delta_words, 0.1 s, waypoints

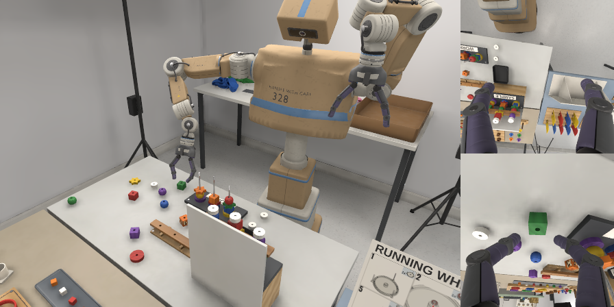R -205 776 1151, -16 90 -41, 93 0 -38, 50, tips 0 -33 146, 0 33 146. L 367 346 828, -1 100 -2, 90 0 -44, 126, tips 0 75 146, 0 -74 147. Base. Camera 1630, 1 49 87, 100 -1 0

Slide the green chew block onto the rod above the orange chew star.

R down 14 tipaway 0 close 7t500505500i500495499 L right 0 tipaway 0 B500501500
